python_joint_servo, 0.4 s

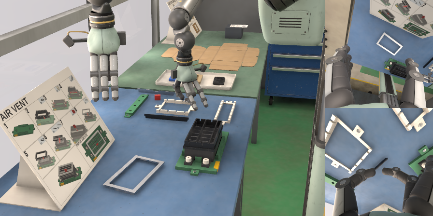R joints 82 34 -114 113 -65 -17 27, 408 -152 77, 0 0 -100, -76 65 0, 13, tips 0 -16 129, 23 102 129, 0 14 130, -23 101 131. L joints -36 128 27 111 -66 23 -114, 479 392 325, -1 1 -100, 34 -94 -1, 126, tips 0 76 145, 23 -74 147, 0 -74 147, -23 -74 147. Torso joints 896. Base. Camera 56 1328 679, 26 -89 -38, -96 -28 -2
right.servo_j([1.435, 0.598, -1.996, 1.968, -1.140, -0.296, 0.473])
right.gripper.move(0.013)
right.move_thumb(0.000, -0.016, 0.129)
right.move_index(0.023, 0.102, 0.129)
right.move_middle(0.000, 0.014, 0.130)
right.move_ring(-0.023, 0.101, 0.131)
left.servo_j([-0.622, 2.235, 0.479, 1.933, -1.147, 0.397, -1.991])
left.gripper.move(0.126)
left.move_thumb(0.000, 0.076, 0.145)
left.move_index(0.023, -0.074, 0.147)
left.move_middle(0.000, -0.074, 0.147)
left.move_ring(-0.023, -0.074, 0.147)
torso.move(0.896)
base.move(0.000, 0.000, 0.000)

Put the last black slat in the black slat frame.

right.servo_j([1.370, 0.536, -1.934, 1.814, -1.155, -0.284, 0.902])
right.move_index(0.023, 0.102, 0.130)
right.move_middle(0.000, 0.015, 0.131)
right.move_ring(-0.023, 0.103, 0.129)
left.servo_j([-0.620, 2.235, 0.479, 1.933, -1.148, 0.399, -1.992])
